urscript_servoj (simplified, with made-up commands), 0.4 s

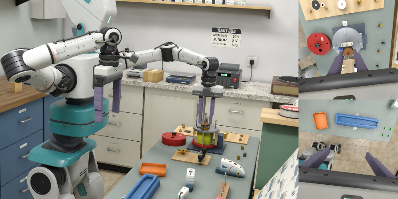R joints -23 109 54 118 120 -106 45, 320 -340 271, 0 0 -100, 0 -100 0, 128. L joints 106 34 -106 77 -75 86 -48, 550 217 133, 0 0 -100, 100 3 0, 35. Torso joints 370. Base. Camera 877 -1585 654, -31 92 -23, 94 33 5
right: servoj([-0.4019, 1.9017, 0.9465, 2.0650, 2.1024, -1.8543, 0.7880])
right: rq_move(0)
left: servoj([1.8549, 0.5888, -1.8521, 1.3366, -1.3141, 1.5089, -0.8377])
left: rq_move(185)
set_torso([0.370])
set_base([0.000, 0.000, 0.0000])

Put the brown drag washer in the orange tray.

right: servoj([-0.4010, 1.9026, 0.9472, 2.0634, 2.1038, -1.8556, 0.7876])
left: servoj([1.8976, 0.5803, -1.8487, 1.3171, -1.2846, 1.5487, -0.8491])
left: rq_move(187)
set_base([0.000, 0.000, 0.0002])
